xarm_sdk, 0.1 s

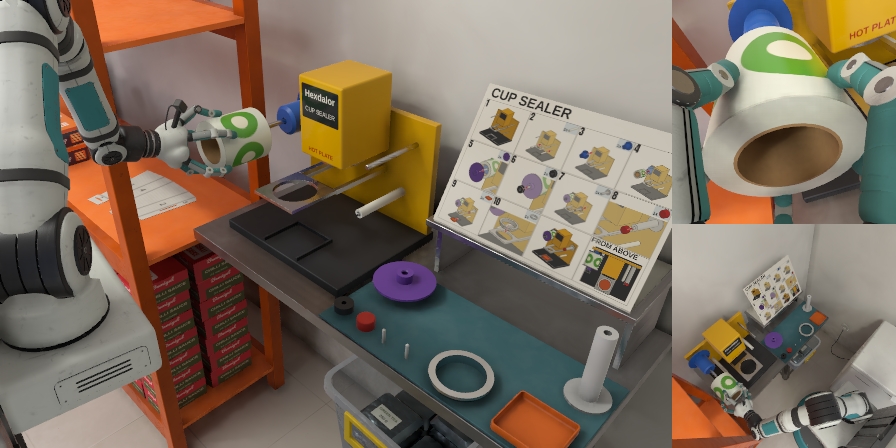R 517 422 1050, 96 5 -28, -25 -32 -91, 117, tips 0 -67 147, 62 -20 147, 39 54 147, -39 53 147, -61 -20 147. Base. Camera 6 -747 1619, 50 68 -53, 81 -59 0
arm.set_servo_cartesian([516.6, 422.2, 1050.4, -107.2, -17.2, -81.6])
arm.set_gripper_position(630)
arm.move_thumb(0.0, -66.5, 147.1)
arm.move_index(61.7, -20.2, 146.7)
arm.move_middle(39.4, 54.0, 146.6)
arm.move_ring(-39.5, 53.4, 146.8)
arm.move_little(-61.1, -20.1, 147.0)
base.move(0.0, 0.0, 0.0)

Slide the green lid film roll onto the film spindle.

arm.set_servo_cartesian([517.0, 421.8, 1052.0, -106.5, -17.2, -81.9])
arm.set_gripper_position(551)
arm.move_thumb(0.0, -37.8, 143.7)
arm.move_index(19.2, -5.7, 137.5)
arm.move_middle(13.3, 17.7, 138.3)
arm.move_ring(-10.7, 20.8, 138.8)
arm.move_little(-20.0, -10.0, 138.0)
base.move(0.1, 0.1, 0.0)
